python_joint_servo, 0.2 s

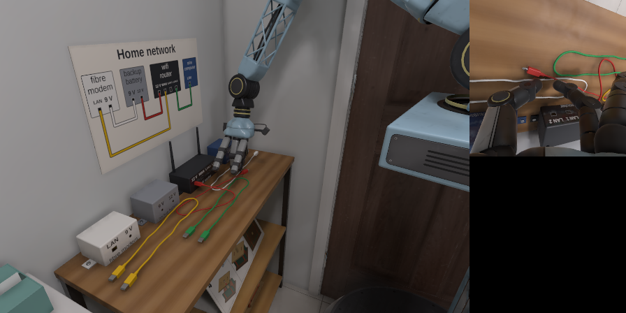R joints 13 53 20 108 -2 27 -111, 654 105 36, -10 25 -96, -38 88 27, 19, tips 0 -22 176, 30 122 159, 0 20 178, -30 125 156. Torso joints 553. Camera 54 731 483, 63 -65 -43, -72 -69 -2
arm.servo_j([0.220, 0.924, 0.349, 1.882, -0.039, 0.468, -1.929])
arm.gripper.move(0.019)
arm.move_thumb(0.000, -0.022, 0.176)
arm.move_index(0.030, 0.122, 0.159)
arm.move_middle(0.000, 0.020, 0.178)
arm.move_ring(-0.030, 0.125, 0.156)
torso.move(0.553)

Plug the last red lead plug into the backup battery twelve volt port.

arm.servo_j([0.231, 0.909, 0.352, 1.930, -0.042, 0.435, -1.930])
arm.gripper.move(0.018)
arm.move_thumb(0.000, -0.021, 0.175)
arm.move_index(0.030, 0.125, 0.157)
